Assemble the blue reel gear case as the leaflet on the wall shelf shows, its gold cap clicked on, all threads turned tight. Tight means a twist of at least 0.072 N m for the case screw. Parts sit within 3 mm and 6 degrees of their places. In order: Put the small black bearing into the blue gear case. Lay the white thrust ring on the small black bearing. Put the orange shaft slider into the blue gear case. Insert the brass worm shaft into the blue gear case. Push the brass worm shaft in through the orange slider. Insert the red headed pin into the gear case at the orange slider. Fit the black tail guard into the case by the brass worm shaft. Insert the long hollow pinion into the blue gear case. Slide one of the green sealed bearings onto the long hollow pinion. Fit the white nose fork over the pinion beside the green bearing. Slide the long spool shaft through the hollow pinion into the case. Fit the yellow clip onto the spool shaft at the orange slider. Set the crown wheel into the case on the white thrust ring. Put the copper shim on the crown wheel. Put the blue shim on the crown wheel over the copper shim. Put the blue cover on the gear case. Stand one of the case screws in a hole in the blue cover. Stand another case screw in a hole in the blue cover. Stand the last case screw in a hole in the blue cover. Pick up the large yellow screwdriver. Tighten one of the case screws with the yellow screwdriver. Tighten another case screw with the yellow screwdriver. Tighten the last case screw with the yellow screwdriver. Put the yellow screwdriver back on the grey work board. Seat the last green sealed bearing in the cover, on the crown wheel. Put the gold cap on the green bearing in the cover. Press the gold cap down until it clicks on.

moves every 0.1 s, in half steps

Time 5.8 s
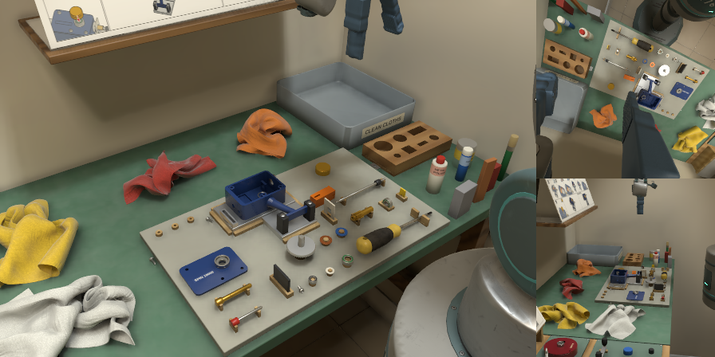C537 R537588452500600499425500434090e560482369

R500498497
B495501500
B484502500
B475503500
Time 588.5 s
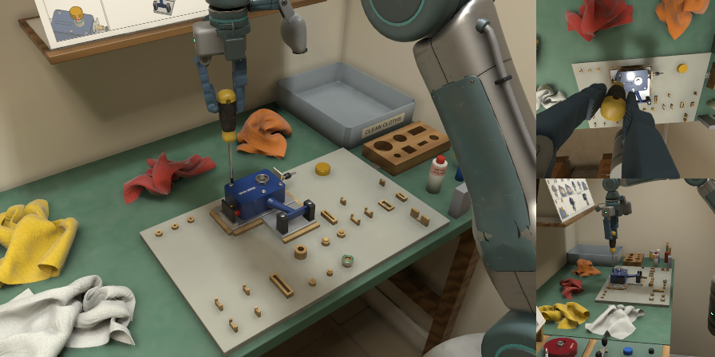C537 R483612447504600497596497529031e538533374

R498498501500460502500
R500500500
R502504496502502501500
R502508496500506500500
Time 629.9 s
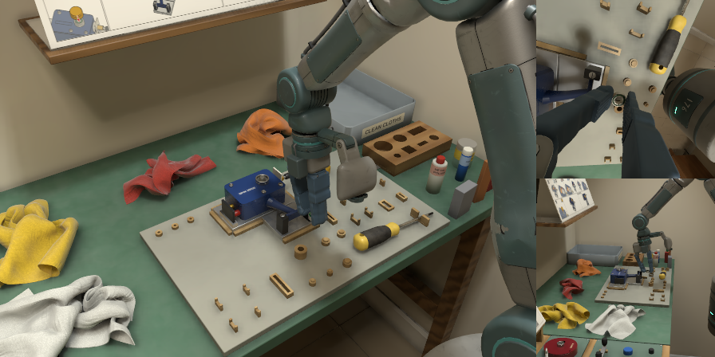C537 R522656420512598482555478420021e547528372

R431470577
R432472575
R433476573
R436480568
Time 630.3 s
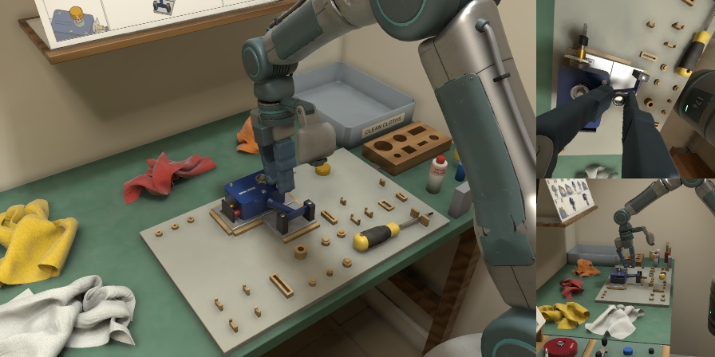C537 R505650438513598482555478420021e540537380

R452486552
R469492532
R487494513
hold
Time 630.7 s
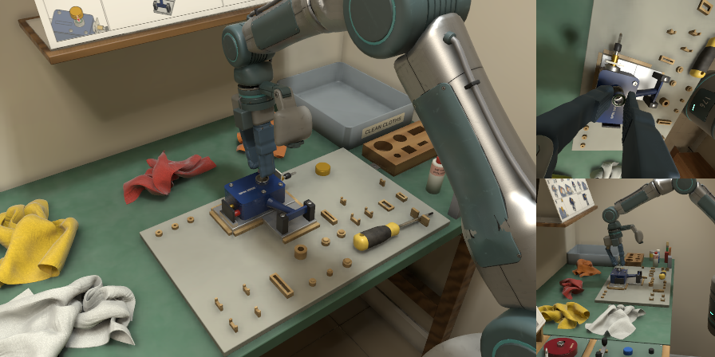C537 R498648446512598482555478420021e536543385

hold
R501498498
hold
hold
R499500497
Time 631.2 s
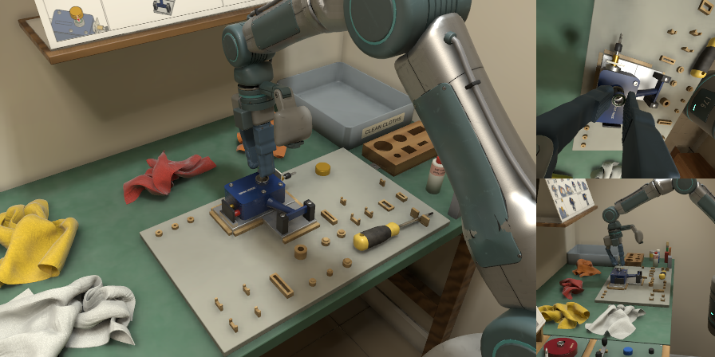C537 R498648446512598482555479420021e536543385

R499504497
R499510497
R499512497
R499510497499500502500
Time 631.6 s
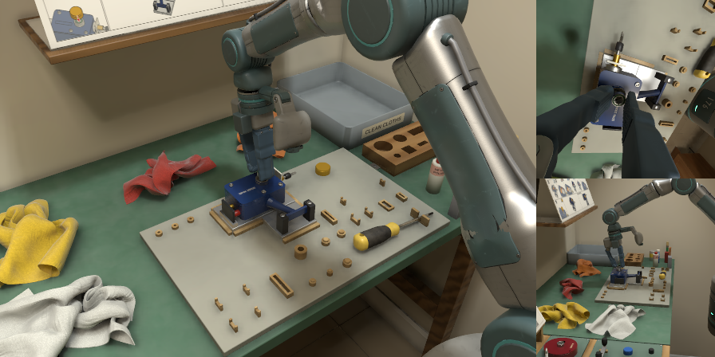C537 R497650446512598482555479420021e536544386

R501506498
R501502498
hold
hold
hold
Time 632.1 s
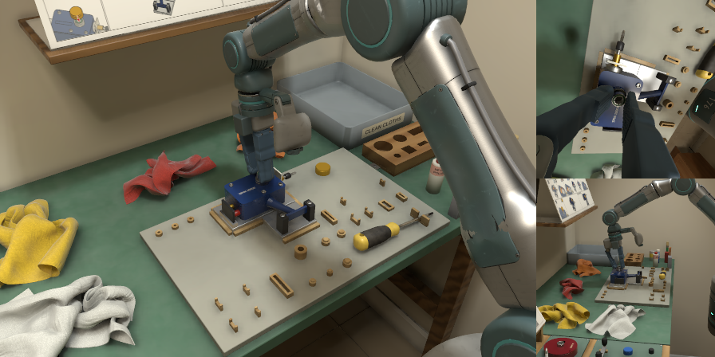C537 R497651446511598482556479420021e535544386

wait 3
R501500498
hold
R499502497
hold
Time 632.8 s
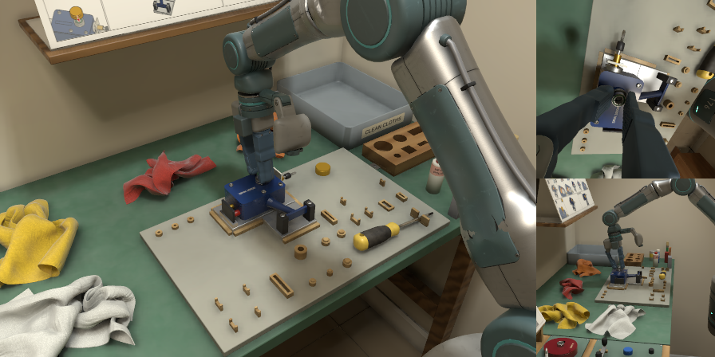C537 R497652446511598482556479420021e535544386

R501502496
hold
R501500498
R501502498
R501502498
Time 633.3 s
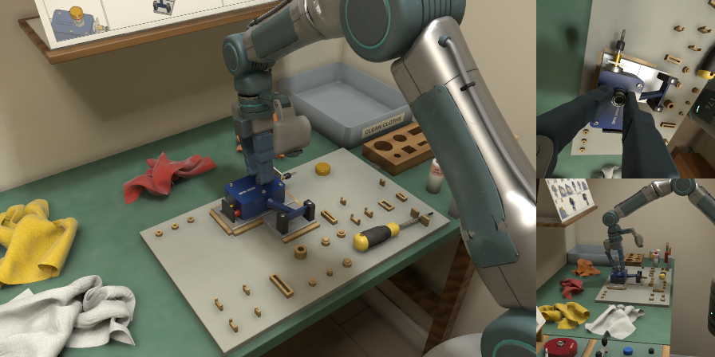C537 R497652446511598482556479420021e535545387

R501498498
hold
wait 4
R501498498500500500505
hold
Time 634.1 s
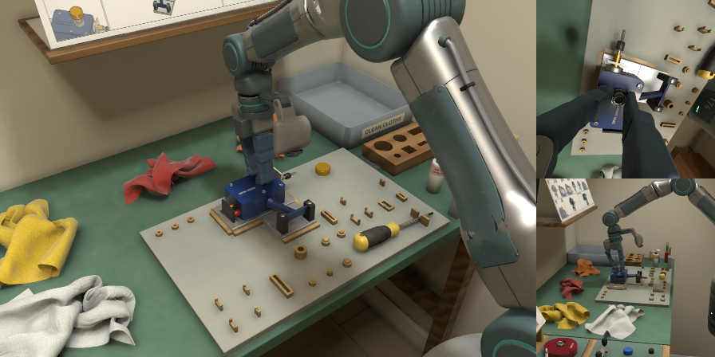C537 R497652446511598482555478420025e535545387

hold
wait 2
R502496497
R502492497
R501486498502500501500
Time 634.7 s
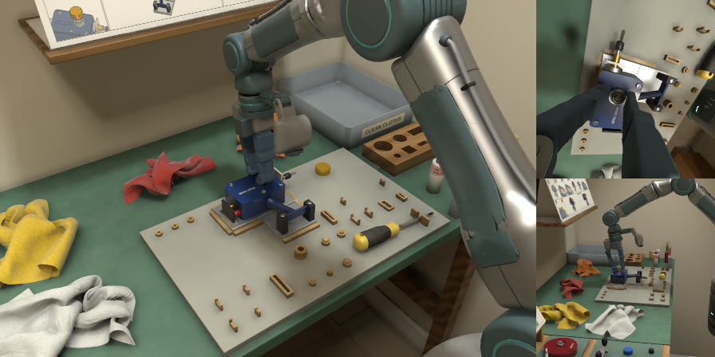C537 R497652446511598482555479420026e535544386

R497482501505500503500
R494484506513500506500
R491488511518500509500
R491492513520500513500
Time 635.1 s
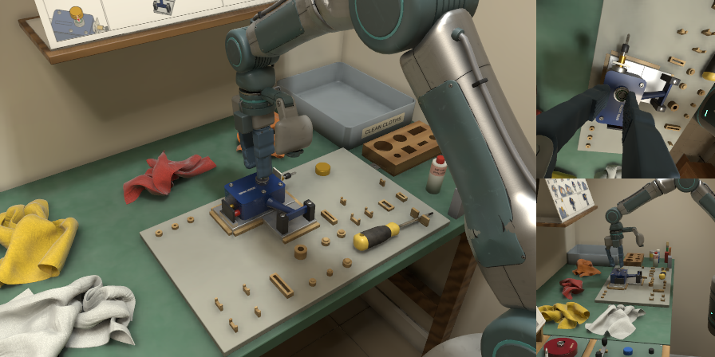C537 R496649448506599491556489418026e537541383

R491496513518500512500
R494498508513502509500
R495498504509500504500
hold
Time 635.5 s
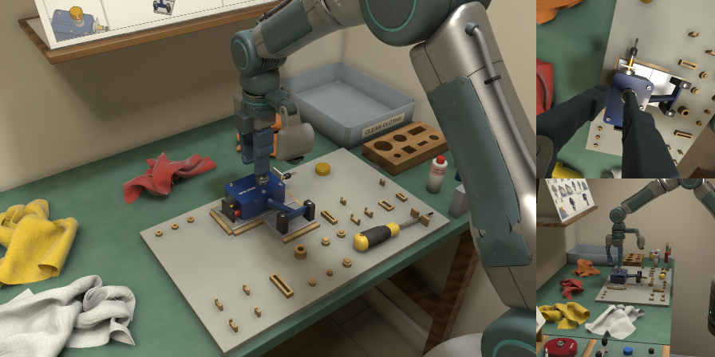C537 R495649450501600500557499418026e539537380

R501498498502500501500
hold
R501496498
hold
hold
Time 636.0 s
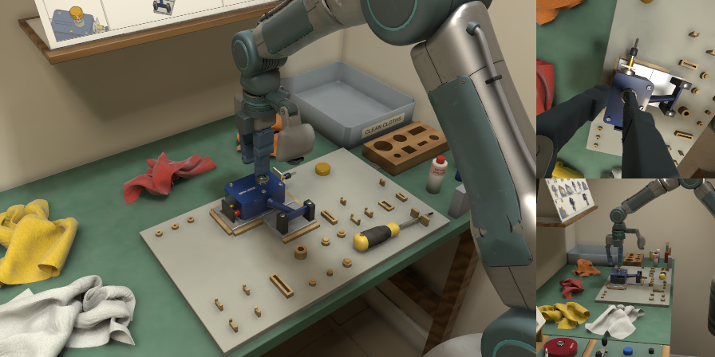C537 R495649450500600500556500417026e539537380

hold
R501498498
R501500498
R501502498
R501504498
R501504498
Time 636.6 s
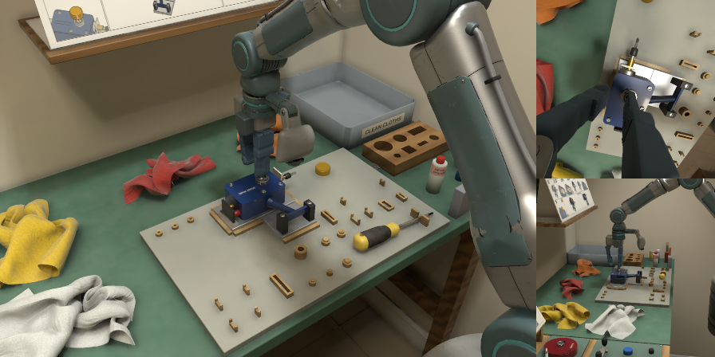C537 R495650450500600500556500417026e539537380

R501502498
R499502497
R499502497
R501504498
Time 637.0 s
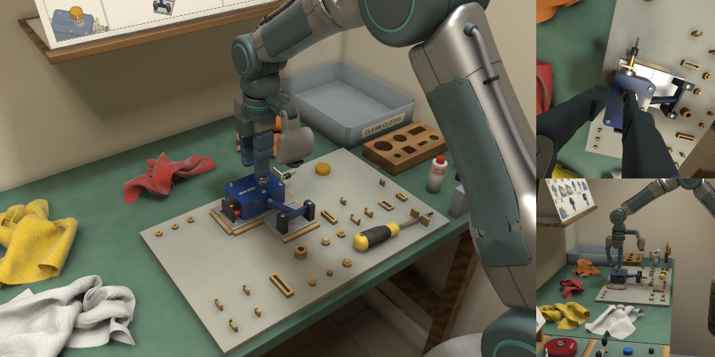C537 R495651450500600500556500417026e539538381

R501504498
R501506498
R501508498
R501510498
R501510498
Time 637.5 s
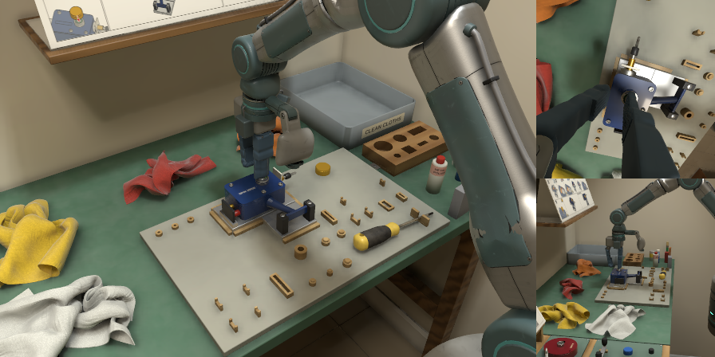C537 R494652450500600500556500417026e539538381

R502512497
R502514497
R504516498
R501498498
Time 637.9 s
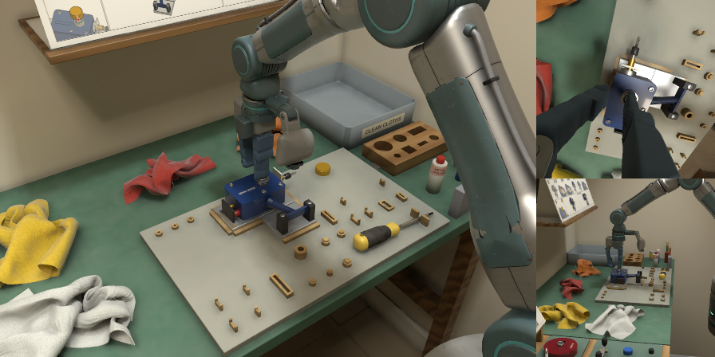C537 R494652450500600500556500417026e538538381

hold
hold
hold
hold
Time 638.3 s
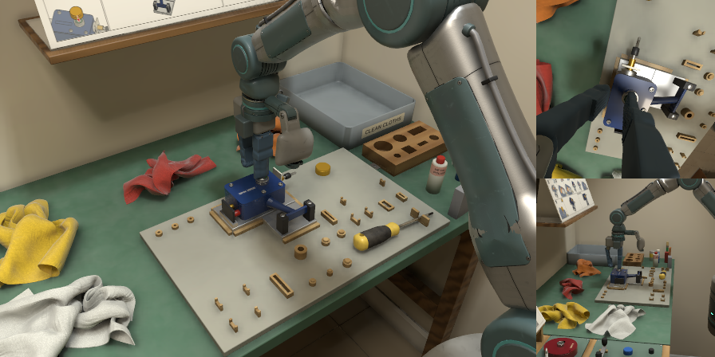C537 R494652450500600500556500417026e539538381

hold
R502494497
R501490498
R500478500
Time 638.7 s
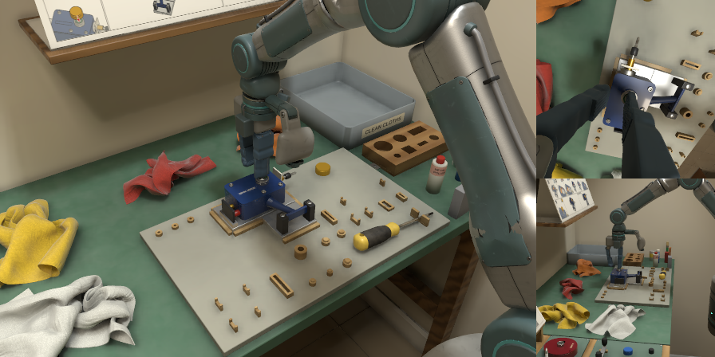C537 R495651450500600500556500417026e539538381

R500470500
R501470498
R501478498
R499486497
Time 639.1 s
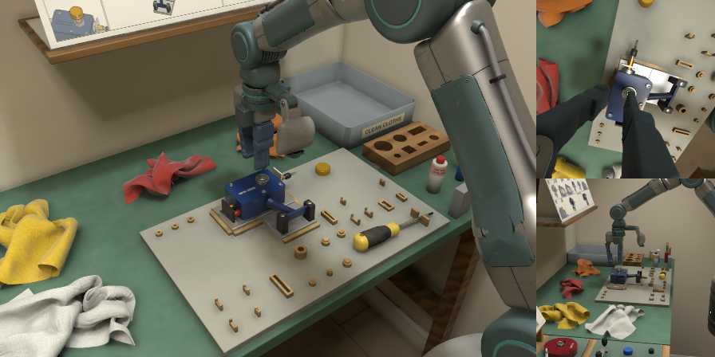C537 R495646450500600500556500417026e540536379

R499494497
hold
hold
R501498498
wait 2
R511502505498500499505
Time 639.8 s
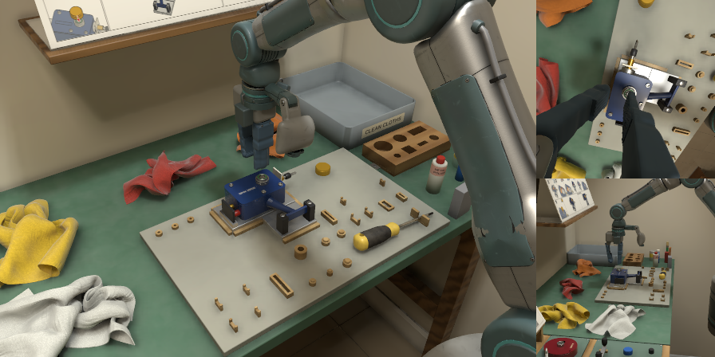C537 R495645450500600500556500417026e540536379

R527508514497500498510
R550520529497500498500
R568526539495500497514
R581532545495500497500
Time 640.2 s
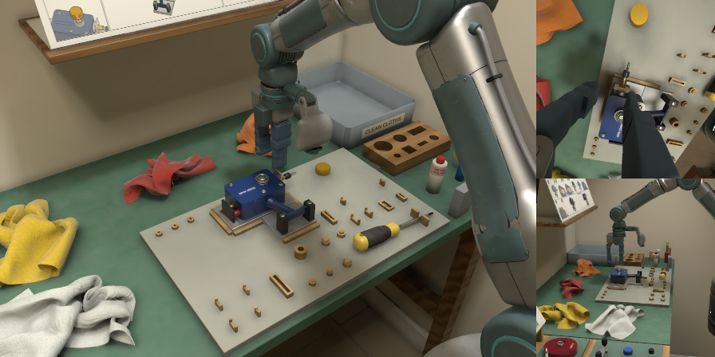C537 R506650457503600496556495418041e542539384

R584534547493500496500
R585534550493500496500
R585534550496500495500
R581532547496500495500
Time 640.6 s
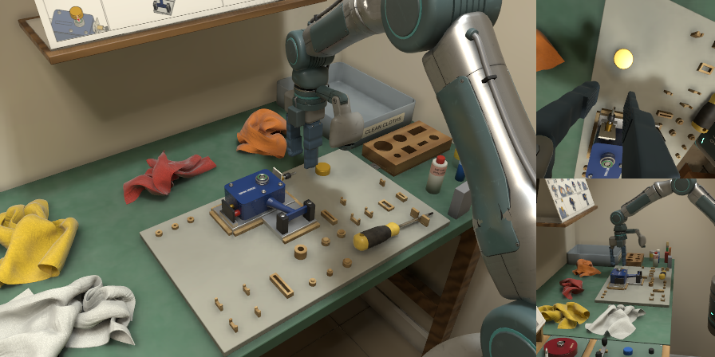C537 R523658468505600492556490418041e548546394

R573530542496500495500
R553524528
R532514517499500497500
R513502506
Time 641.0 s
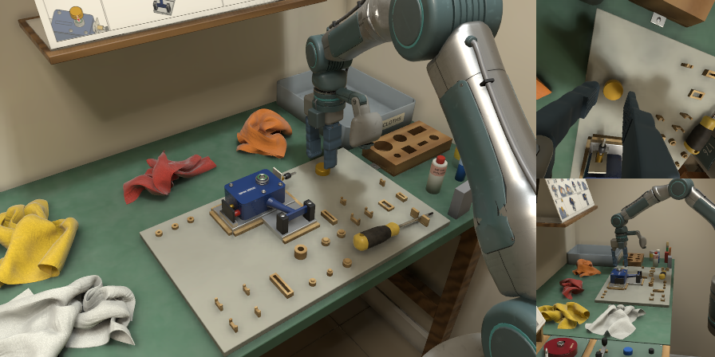C537 R533663474507599489556487418041e552551401

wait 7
R499496497
hold
hold
R499502497
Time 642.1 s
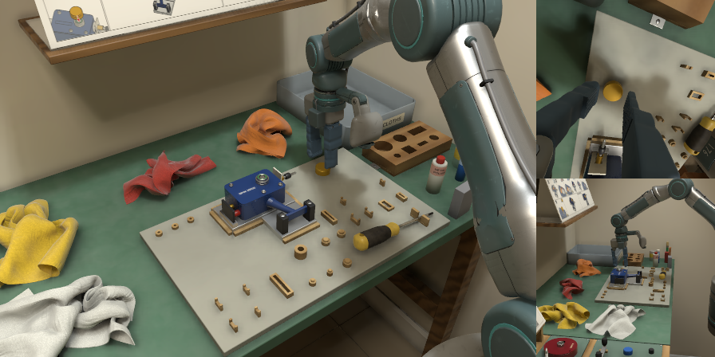C537 R533663474507599490556487418041e552552401

R499508497
R501518498
R501522498
R501522498
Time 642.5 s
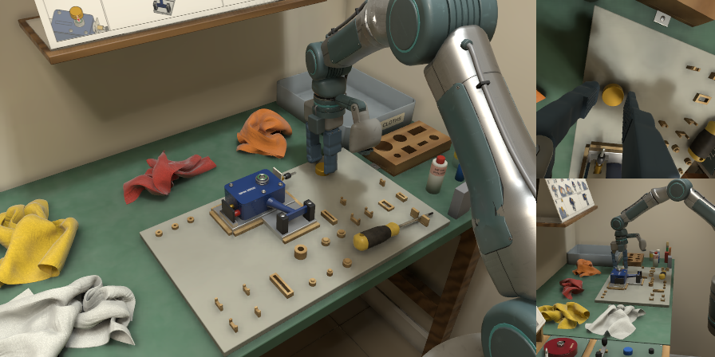C537 R533667474507599489556487418041e552553402

R498514499
R498508499
hold
hold
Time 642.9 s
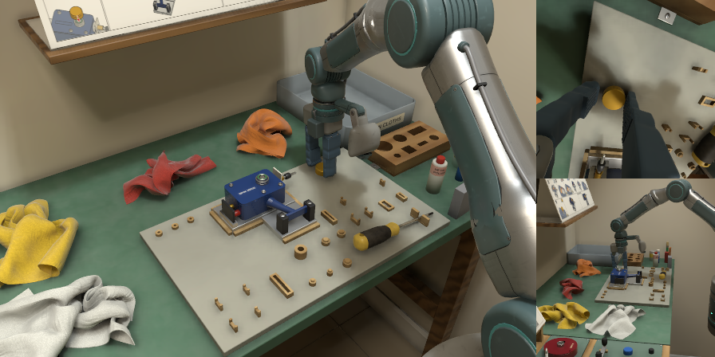C537 R533669474507599490556487418041e552555403

R501496498500500500490
hold
hold
hold
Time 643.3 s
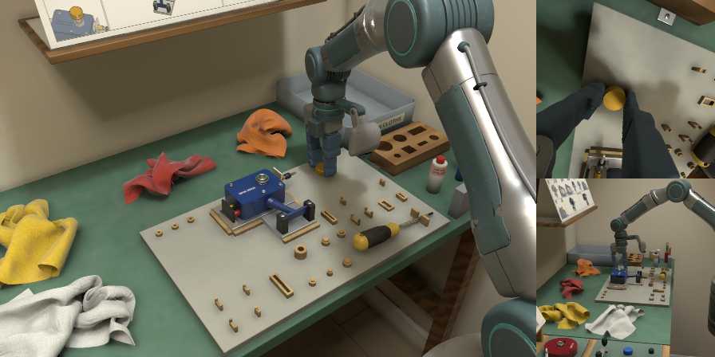C537 R533669474507599489556487418034e552555403

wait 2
R499494497
R498488496
R489474491500504500500
R477462480500510500500
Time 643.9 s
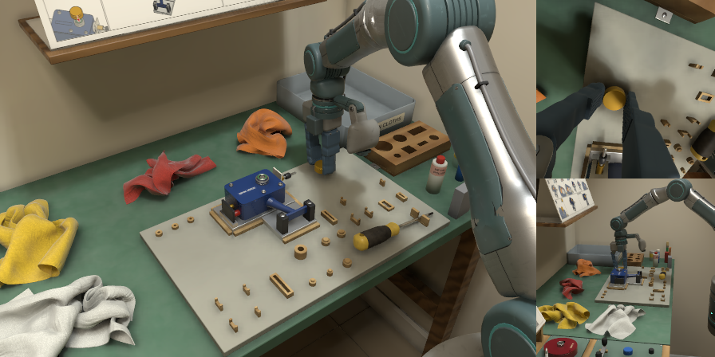C537 R532666474507599489554487417034e552554402

R457452463500516500500
R440446449500524500500
R426444439500528500500
R424446434500530500500
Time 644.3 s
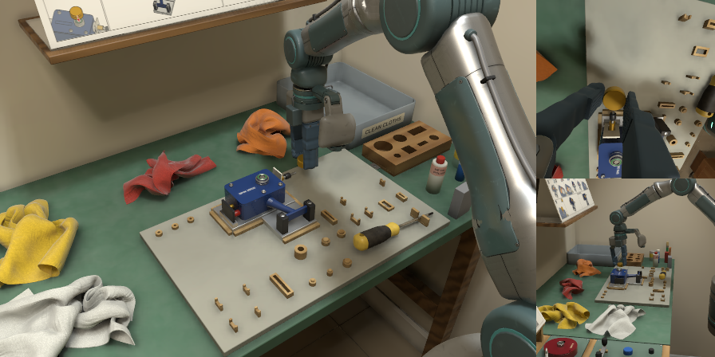C537 R519655463506599489539487409034e548546394

R421452432500532500500
R419458431499534502500
R420468433497532501500
R426478439498528501500
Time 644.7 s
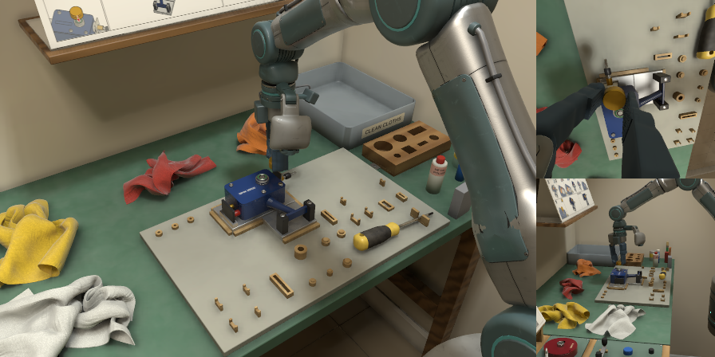C537 R502648450503599488516487402034e542539385

R443490453500522500500
R466494469500514500500
R487498485
R496498494
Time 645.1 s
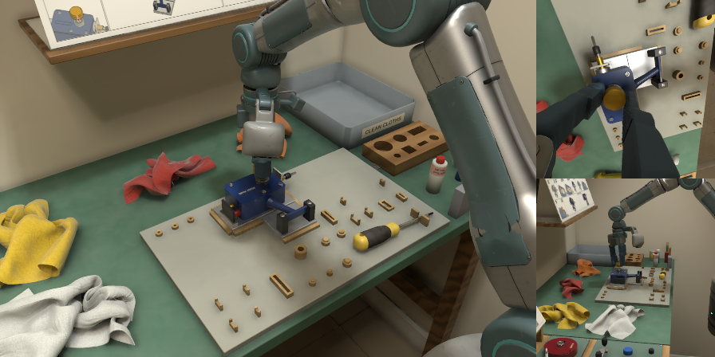C537 R496647444502599488508487401034e539538381

R500498498500500502500
hold
R502498498
hold
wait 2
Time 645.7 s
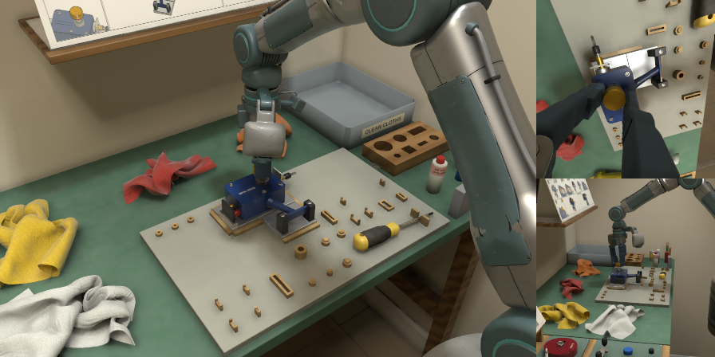C537 R496647444501599487508487401034e539538381

R500500498
R500502498
R500508498
R500510498
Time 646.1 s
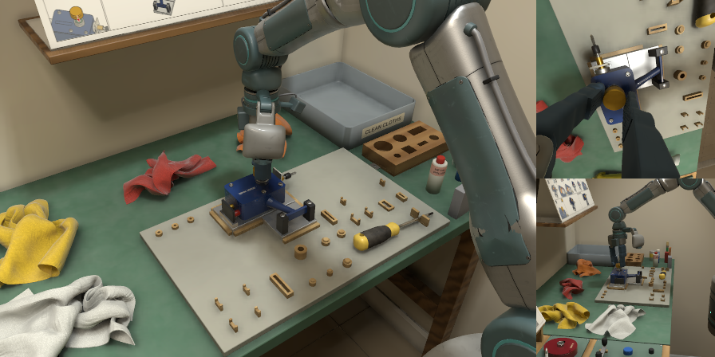C537 R496649444501599487508487401034e539538381

R502508498
R502504498
hold
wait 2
R500498498
